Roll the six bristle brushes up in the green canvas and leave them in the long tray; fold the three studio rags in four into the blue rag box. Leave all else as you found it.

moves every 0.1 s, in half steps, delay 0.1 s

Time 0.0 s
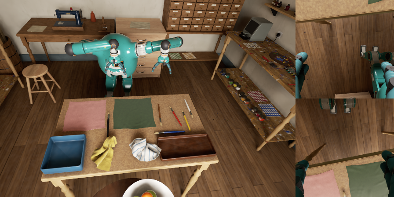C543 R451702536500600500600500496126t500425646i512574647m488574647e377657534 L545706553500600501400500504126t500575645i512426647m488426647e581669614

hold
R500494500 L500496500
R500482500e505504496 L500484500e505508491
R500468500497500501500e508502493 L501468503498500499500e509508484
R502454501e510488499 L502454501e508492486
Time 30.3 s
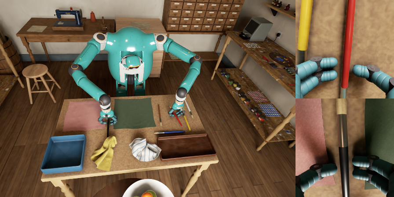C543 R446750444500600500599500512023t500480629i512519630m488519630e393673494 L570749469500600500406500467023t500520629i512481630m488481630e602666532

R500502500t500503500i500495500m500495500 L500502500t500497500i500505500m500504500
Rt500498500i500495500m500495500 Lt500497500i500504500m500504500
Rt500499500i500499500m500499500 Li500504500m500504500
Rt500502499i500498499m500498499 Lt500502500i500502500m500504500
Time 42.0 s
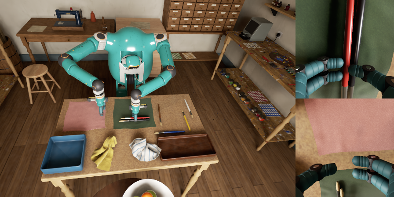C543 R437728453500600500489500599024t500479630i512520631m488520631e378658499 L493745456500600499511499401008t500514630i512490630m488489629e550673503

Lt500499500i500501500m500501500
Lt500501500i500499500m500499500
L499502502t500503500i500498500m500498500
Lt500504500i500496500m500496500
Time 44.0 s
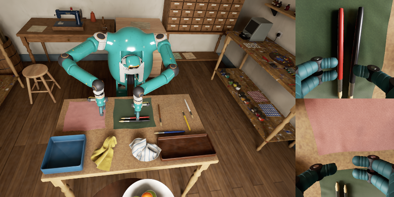C543 R437728453500600500489500599024t500479630i512520631m488520631e378658499 L497739457500600499507500400023t500521630i512481630m488481631e555669503

L535496502500516500500
L543496502500520500500
L548498501501524498500
L551496502501526498500
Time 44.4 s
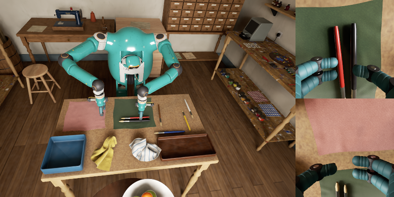C543 R437728453500600500489500599024t500479630i512520631m488520631e378658499 L505739457500600500495500400023t500521629i512481630m488481631e562668505

L557496504500528500500
L562496503500532500500
L564498502500534500500
L566498502498534499500
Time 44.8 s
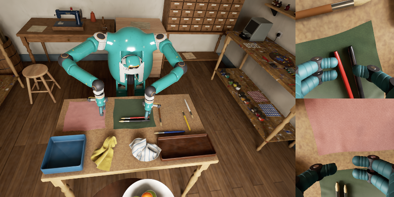C543 R437728453500600500489500599024t500479630i512520631m488520631e378658499 L517738457500600500473500404023t500521629i512481630m488481631e571667508

L568498503498534499500
L568498503500536500500
L568498503500536500500
L568498503500536500500
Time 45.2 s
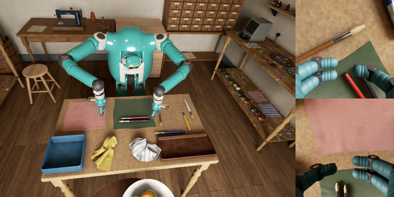C543 R437728453500600500489500599024t500479630i512520631m488520631e378658499 L533737457500600500446500416023t500521629i512481630m488481631e583665514

L568498503500534500500
L566498502498534499500
L566498502498534499500
L562500501501532498500
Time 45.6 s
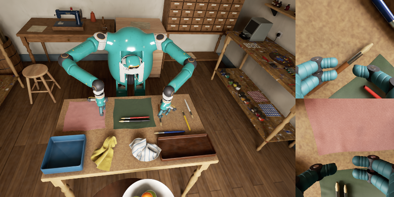C543 R437728453500600500489500599024t500479630i512520631m488520631e378658499 L546737458500600500429500430023t500521629i512481630m488481631e589664518

L560500503501528498500
L555500503500526500500
L554500501500524500500
L551502502500522500500
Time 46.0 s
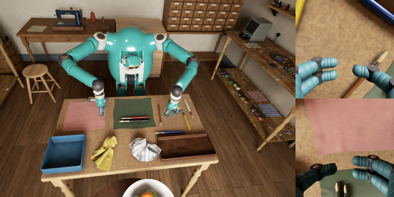C543 R437728453500600500489500599024t500479630i512520631m488520631e378658499 L559737458500600500415500447023t500521629i512481630m488481631e594663523

L548504501498520499500
L548506501498520499500
L549510504500520500500
L549512504500518500500
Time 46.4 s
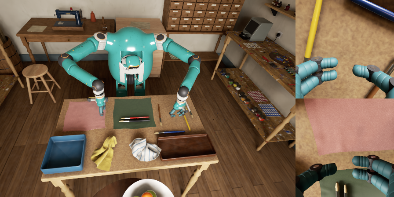C543 R437728453500600500489500599024t500479630i512520631m488520631e378658499 L570737458500600500408500462023t500521629i512481630m488481631e598662526

L548514501501518498500
L546514501501518498500
L543514502500516500500
L539514503498514499500
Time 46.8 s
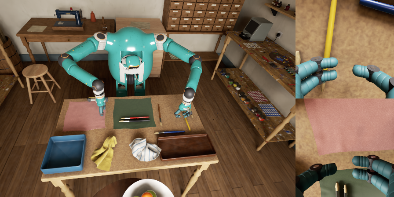C543 R437728453500600500489500599024t500479630i512520631m488520631e378658499 L580740459500600500403500475023t500521629i512481630m488481631e600663529

L533512501498512499500
L527510499500510500500
L521508500500508500500
L510504501
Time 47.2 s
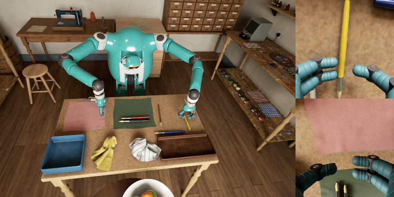C543 R437728453500600500489500599024t500479630i512520631m488520631e378658499 L588743459500600500401500485023t500521629i512481630m488481631e601665530

hold
hold
hold
L498506499
L498512499500502500500
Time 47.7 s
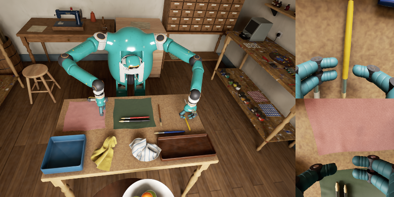C543 R437728453500600500489500599024t500479630i512520631m488520631e378658499 L589743459500600500401500486023t500521629i512481630m488481631e601665530

L499516502
L499514502
L498514501
L498514501
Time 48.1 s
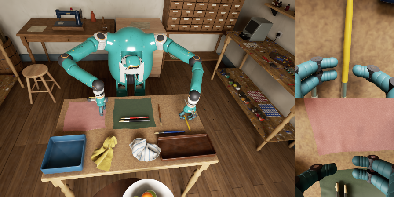C543 R437728453500600500489500599024t500479630i512520631m488520631e378658499 L588746459500600500401500487023t500521629i512481630m488481631e601666530

L499514502
L500514500
hold
L498504499
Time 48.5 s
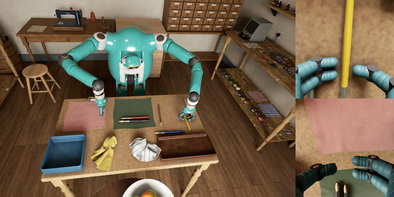C543 R437728453500600500489500599024t500479630i512520631m488520631e378658499 L588749459500600500401500487023t500521629i512481630m488481630e600668530

Lt500496500i500504500m500504500
R500500500 Lt500495500
Li500504500
Lt500497501i500504501m500504501
Lt500497501i500504501m500504501
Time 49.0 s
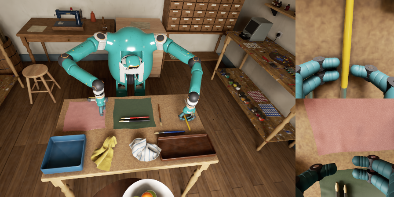C543 R436728453500600500489500599024t500479630i512520631m488520631e378658499 L588749459500600500401500487016t500517629i512484630m488484630e600668530

Li500504501m500504501
Lt500501500i500505500m500505500
Lt500500498i500501499m500501499
Lt500498498i500501499m500501499
